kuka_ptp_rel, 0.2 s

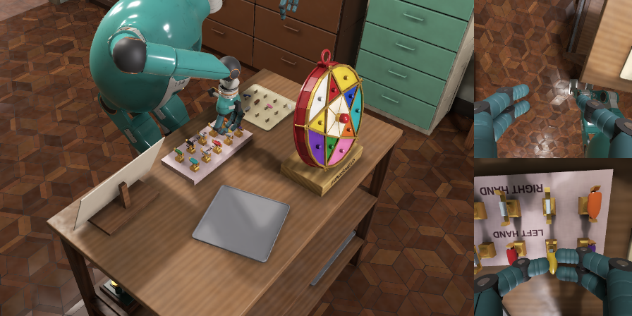R joints 148 76 -121 121 -71 66 161, 447 -210 72, 0 0 -100, 16 99 0, 6, tips 0 -13 130, 12 11 130, -12 10 130. L joints 111 115 -57 121 -62 102 -50, 362 379 211, 0 -1 -100, 2 -100 1, 60, tips 0 39 145, 12 -38 146, -12 -38 146. Torso joints 365. Base. Camera 1063 -1255 1090, -35 64 -68, 87 50 2

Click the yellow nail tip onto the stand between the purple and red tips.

R: PTP_REL {A1 -0.48, A2 -0.10, A3 -0.22, A4 0.21, A5 -0.58, A6 -0.58, A7 0.90}
R: GRIP(0.0)
L: GRIP(60.0)
